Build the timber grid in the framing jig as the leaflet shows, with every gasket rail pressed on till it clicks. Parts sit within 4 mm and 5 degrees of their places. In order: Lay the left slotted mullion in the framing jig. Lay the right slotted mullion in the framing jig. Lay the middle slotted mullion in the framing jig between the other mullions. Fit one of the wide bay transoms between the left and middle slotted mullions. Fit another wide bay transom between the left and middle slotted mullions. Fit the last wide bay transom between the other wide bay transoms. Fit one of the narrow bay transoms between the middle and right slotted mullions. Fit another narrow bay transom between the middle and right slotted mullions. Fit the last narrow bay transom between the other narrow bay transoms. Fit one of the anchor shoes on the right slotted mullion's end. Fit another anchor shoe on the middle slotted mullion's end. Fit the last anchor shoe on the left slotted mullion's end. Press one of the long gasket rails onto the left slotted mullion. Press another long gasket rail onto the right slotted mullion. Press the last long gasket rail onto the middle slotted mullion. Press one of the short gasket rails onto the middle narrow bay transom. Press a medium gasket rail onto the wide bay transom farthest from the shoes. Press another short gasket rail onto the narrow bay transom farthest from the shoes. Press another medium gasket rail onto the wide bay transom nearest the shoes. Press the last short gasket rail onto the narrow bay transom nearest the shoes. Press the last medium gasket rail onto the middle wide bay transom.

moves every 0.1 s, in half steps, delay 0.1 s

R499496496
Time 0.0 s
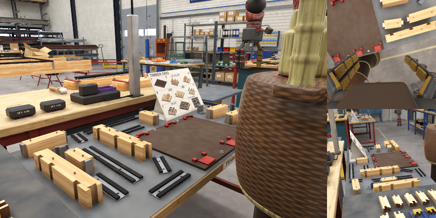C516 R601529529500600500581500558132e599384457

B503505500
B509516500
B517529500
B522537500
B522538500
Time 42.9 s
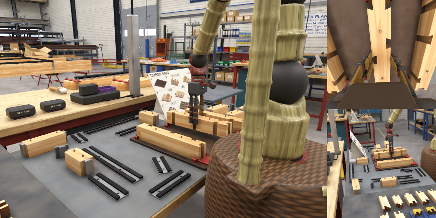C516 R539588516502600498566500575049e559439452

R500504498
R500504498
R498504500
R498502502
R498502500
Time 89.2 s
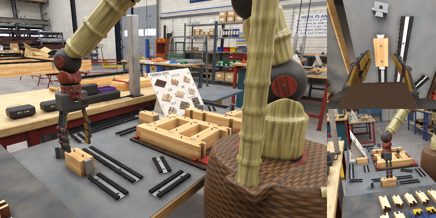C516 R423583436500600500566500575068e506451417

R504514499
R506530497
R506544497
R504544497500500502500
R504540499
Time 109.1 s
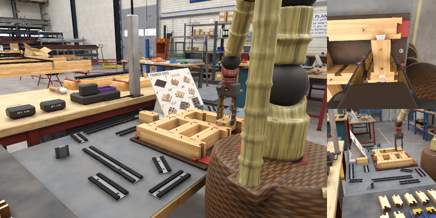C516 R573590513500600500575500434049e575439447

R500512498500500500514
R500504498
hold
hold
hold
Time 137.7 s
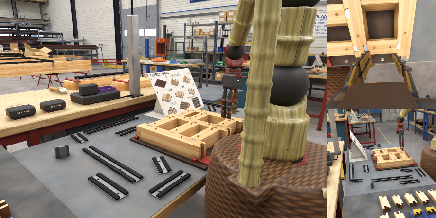C516 R573578508502600501568498574067e576432437

R389496468498504502500
R390498470498504502500
R388500470499504504500
R388500470499504504500
R388498470
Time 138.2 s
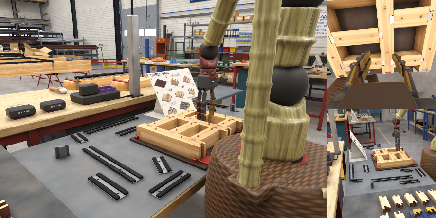C516 R544578500501600501570498571067e566431433

R388498470498504502500
R388498470
R388498472499504504500
R390498472
R390498470499504504500
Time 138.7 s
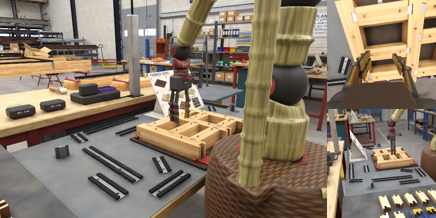C516 R515578493501600501573499569067e555432432

R390498470500504502500
R390498472500504502500
R390500472
R390498472499504504500
R390498472499504504500
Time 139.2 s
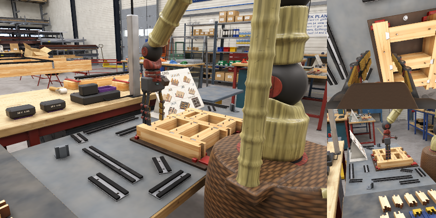C516 R486578485501600501575498567067e542435433

R390498472498504502500
R390500470498504502500
R390498472
R390498472499504504500
R390496472
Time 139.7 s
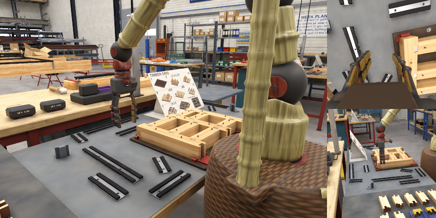C516 R456578478501600500577499564067e526442433

R392498471500504502500
R392498471
R392498471498504502500
R390498472
R392500471500504502500
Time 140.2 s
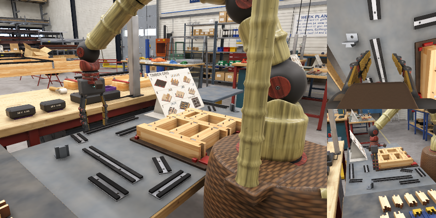C516 R427578471501600500579499561067e509451433

R392504471
R394510473501502504500
R407522475
R424534480
R455538487
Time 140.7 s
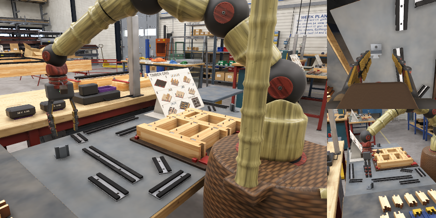C516 R400582464501600500580499559067e491466431

R485532494
R502516500
hold
R504498499
hold
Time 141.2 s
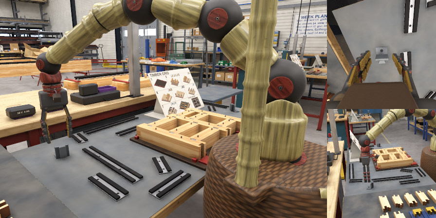C516 R395588463500600500580500559067e486474431

hold
hold
R506494501
R507494503
hold
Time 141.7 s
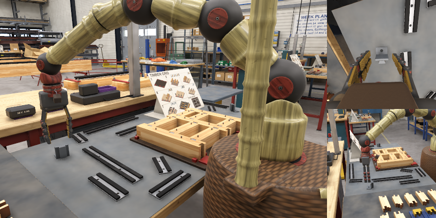C516 R395588463500600500580500559067e487474431

hold
hold
R504518497
R505540495
R505560495
R502558498500500500500
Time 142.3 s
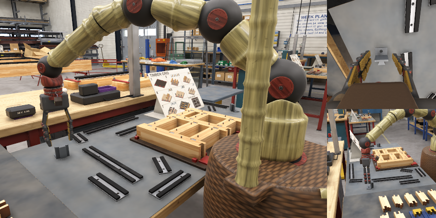C516 R396593462500600500580500559067e486476432

R504550499
R504536499
R504516499
hold
R502494500
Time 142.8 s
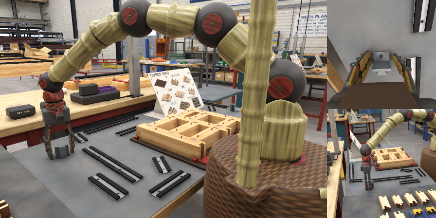C516 R396605462500600500580500559067e483482433

R502496500500500500470
hold
hold
R504496499
hold
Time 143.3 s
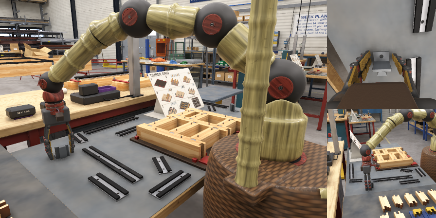C516 R396605462500600500580500559066e483483433

hold
hold
hold
hold
hold
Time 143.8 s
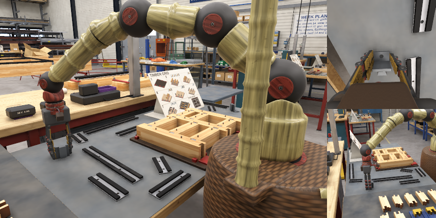C516 R396605462500600500580500559049e483482433

hold
hold
R504476499
R504452499
R509416503500504502500
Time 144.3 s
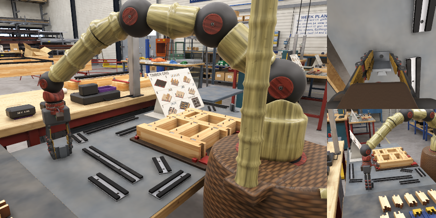C516 R396604462500600500580500559049e483482433

R525396502500512500500
R550392506500524500500
R570406509498536498500
R589430512498546498500
R597452512500552498500
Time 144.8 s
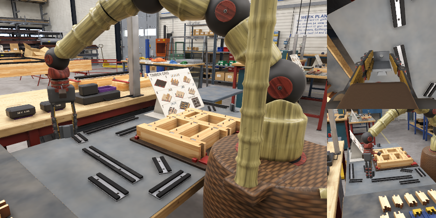C516 R405582464499600500589501546049e494464431

R605472511500554498500
R607482511500554498500
R609490512500554498500
R609494512500554498500
R609494512500554498500
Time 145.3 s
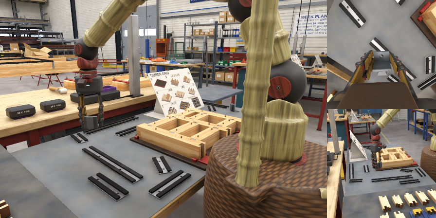C516 R431575467499600500600501499049e512448430

R609494510498554498500
R609494512498554498500
R609494512500554498500
R609494512500554498500
R609494510500554498500
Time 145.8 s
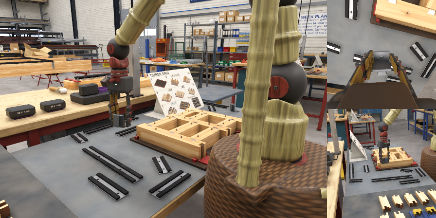C516 R460575470499600500587501451049e529438429

R609494512500554498500
R609494512502554498500
R609494512500554498500
R609494512500554498500
R609494512500554498500
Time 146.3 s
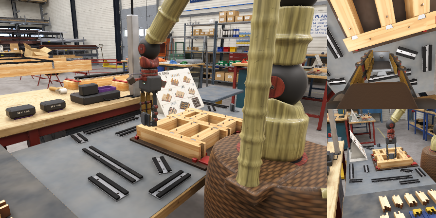C516 R488575473499600500553500415049e546432426

R608494513502552498500
R609494512502552498500
R609494512500554498500
R609496512500554498500
R608496515500554498500
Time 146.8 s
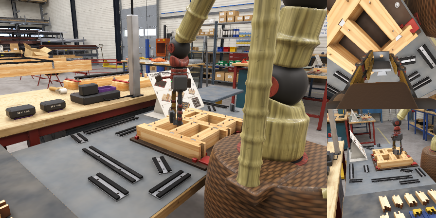C516 R516575477499600500507500400049e560428421

R608496515502554498500
R610494514502554498500
R611494512502552498500
R610496514502552498500
R612500514499546496500
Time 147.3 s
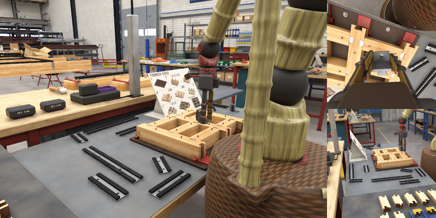C516 R545575480499600500459499409049e569426416

R612504514499538496500
R606514513502524498500
R593524511502512498500
R560532506
R525532502
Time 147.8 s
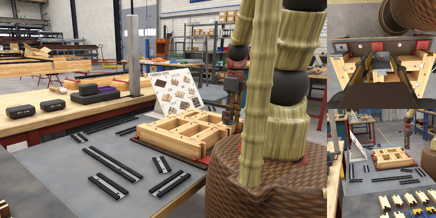C516 R572578484498600500434499425049e575427419

R504518499
hold
hold
hold
R500496500
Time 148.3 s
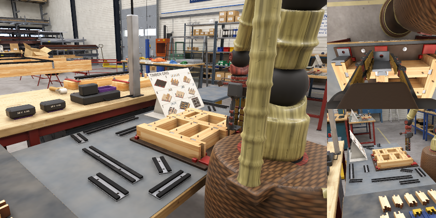C516 R575583484500600500434500425049e576429423

hold
R498498500
hold
hold
R500496498
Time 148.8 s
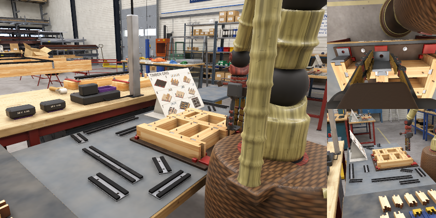C516 R574584484500600500434500425049e575429424

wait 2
R500498500
R502502500502502502500
R502506500
R502506498
R502506498
R500506498
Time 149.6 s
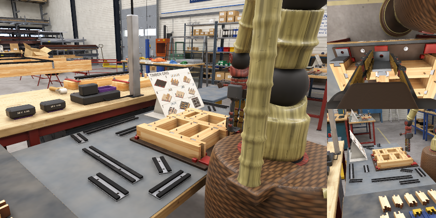C516 R575586484499600501433500426049e576430426

R500506498
R500506498
R500508498
R500508498
R500506498
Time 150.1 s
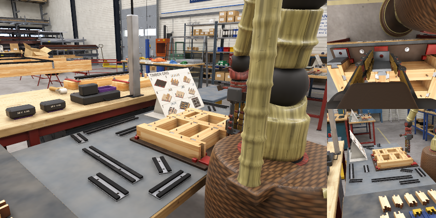C516 R575589484499600501433500426049e576431428

hold
hold
hold
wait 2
R502494498
R501494496
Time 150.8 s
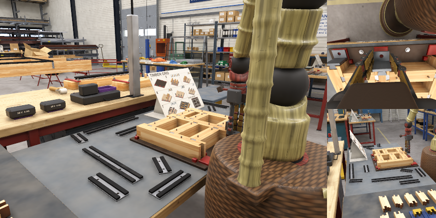C516 R574590484499600501433500426049e576432429

hold
hold
R500506498
R500518498
R500526498
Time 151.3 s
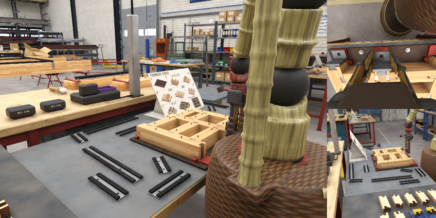C516 R575591484499600501433500426049e576432430

R502526498
R502524498
R500520498
R500514498
R500510498500500500512
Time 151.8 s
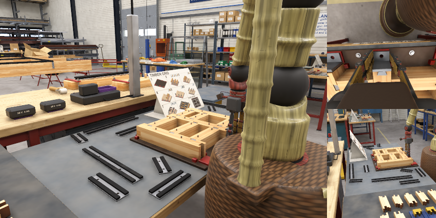C516 R575599484499600500433500426049e576436437

hold
hold
hold
hold
hold
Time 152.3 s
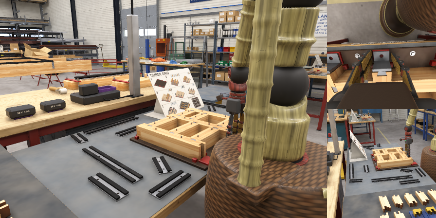C516 R575600484499600500433500426061e576437438

hold
hold
R500484498
R500466498
R502444498
R502432498
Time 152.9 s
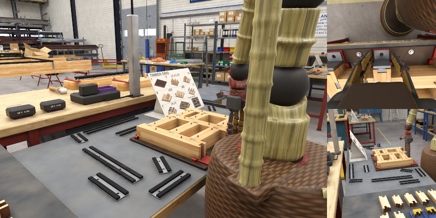C516 R574595484499600501433500426061e576435435

R500424500
R500428498
R500442500
R500460500
R500480500
